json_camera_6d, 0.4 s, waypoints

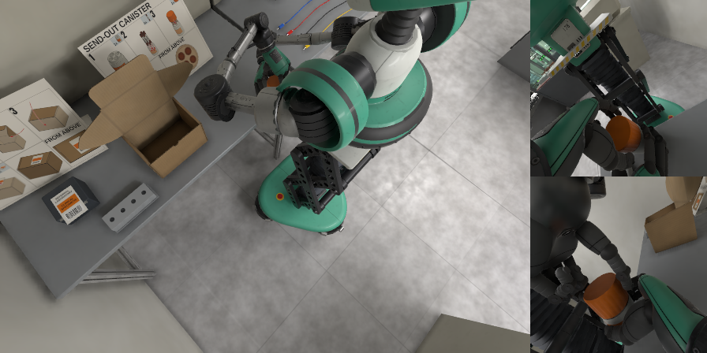R 41 -329 1086, 61 78 14, -74 62 -27, 51, tips 15 12 124, 21 77 126, 3 79 125, -12 80 122, -28 74 109. L 37 -353 1033, -1 33 94, -75 -63 21, 69, tips 15 -5 124, 23 -89 125, 6 -88 125, -10 -40 64, -22 -40 57. Base. Camera 1846, 2 -33 -94
{"right": {"position": [0.041, -0.329, 1.086], "rotation": [0.300, -0.058, -0.952, -0.735, 0.622, -0.269], "gripper": 0.051, "thumb": [0.015, 0.012, 0.124], "index": [0.021, 0.077, 0.126], "middle": [0.003, 0.079, 0.125], "ring": [-0.012, 0.080, 0.122], "little": [-0.028, 0.074, 0.109]}, "left": {"position": [0.037, -0.353, 1.033], "rotation": [-0.663, 0.704, -0.255, -0.749, -0.629, 0.208], "gripper": 0.069, "thumb": [0.015, -0.005, 0.124], "index": [0.023, -0.089, 0.125], "middle": [0.006, -0.088, 0.125], "ring": [-0.010, -0.040, 0.064], "little": [-0.022, -0.040, 0.057]}, "base": [0.000, 0.000, 0.000]}

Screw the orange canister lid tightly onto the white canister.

{"right": {"position": [0.040, -0.329, 1.085], "rotation": [0.300, -0.057, -0.952, -0.735, 0.622, -0.269], "gripper": 0.037, "thumb": [0.014, 0.047, 0.116], "index": [0.021, 0.061, 0.123], "middle": [0.004, 0.065, 0.122], "ring": [-0.012, 0.073, 0.121], "little": [-0.028, 0.073, 0.108]}, "left": {"position": [0.037, -0.352, 1.033], "rotation": [0.119, 0.939, -0.324, -0.993, 0.107, -0.055], "gripper": 0.069, "thumb": [0.015, -0.004, 0.124], "index": [0.023, -0.089, 0.126], "middle": [0.006, -0.088, 0.125], "ring": [-0.010, -0.041, 0.065], "little": [-0.022, -0.040, 0.058]}, "base": [0.000, 0.000, 0.000]}
